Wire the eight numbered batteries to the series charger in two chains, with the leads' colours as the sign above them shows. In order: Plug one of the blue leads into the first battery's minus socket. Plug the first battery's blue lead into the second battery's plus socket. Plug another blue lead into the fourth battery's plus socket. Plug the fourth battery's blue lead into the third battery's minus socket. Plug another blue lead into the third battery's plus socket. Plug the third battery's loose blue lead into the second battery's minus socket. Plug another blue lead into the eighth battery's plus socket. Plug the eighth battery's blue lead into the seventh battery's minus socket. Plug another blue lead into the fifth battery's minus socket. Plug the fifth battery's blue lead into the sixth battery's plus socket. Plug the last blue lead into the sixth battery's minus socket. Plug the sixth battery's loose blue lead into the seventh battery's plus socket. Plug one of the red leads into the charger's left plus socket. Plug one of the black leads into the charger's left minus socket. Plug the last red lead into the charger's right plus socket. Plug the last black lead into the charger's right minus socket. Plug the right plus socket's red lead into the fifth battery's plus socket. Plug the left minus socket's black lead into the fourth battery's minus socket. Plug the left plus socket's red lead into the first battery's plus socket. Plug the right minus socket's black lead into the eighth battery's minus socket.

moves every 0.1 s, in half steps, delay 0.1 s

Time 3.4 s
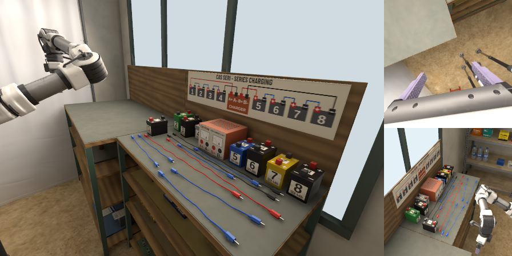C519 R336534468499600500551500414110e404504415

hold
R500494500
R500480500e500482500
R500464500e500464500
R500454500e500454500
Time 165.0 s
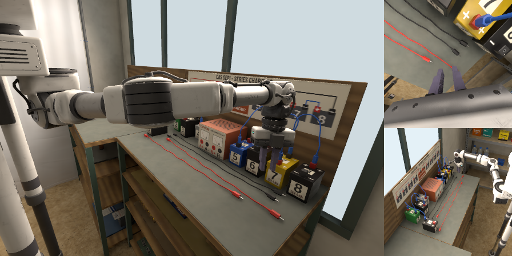C519 R556574368500599487600500498021e477515331

R494520485472474498500
R494520485472472496500
R494522485472472496500
R496522485472474496500
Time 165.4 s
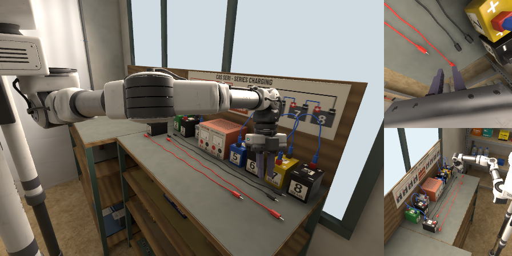C519 R555578365506595468598500518021e477513332

R498522486473474493500
R499522488474474491500
R500522485474474491500
R502522487474474489500e496488499
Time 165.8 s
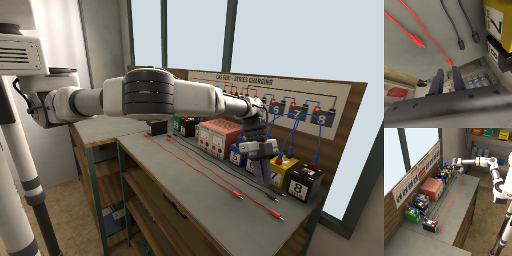C519 R554582362518586453593500536021e476512332

R504522486476474488500e499488502
R507520488478476488500
R505516488480480489500
R506512492485484492500
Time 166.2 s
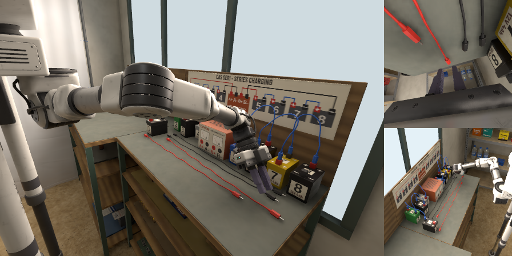C519 R555587359534575443585500552021e476510331

R503506497492490494500
hold
R500500500
hold
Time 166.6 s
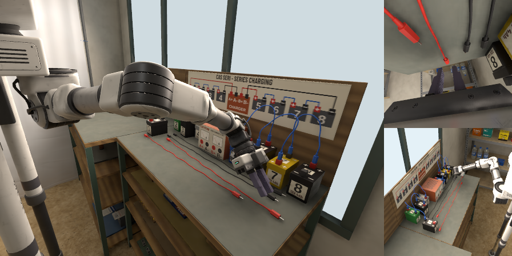C519 R556588358540571442582500557021e475510331

hold
R505514488500498500500
R510528478
R515542466501496502500
R519546465
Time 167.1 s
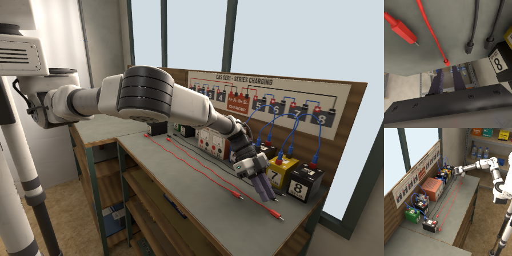C519 R557591355541571442582500558021e475512330

R518538470
R513524482
R506512492
hold
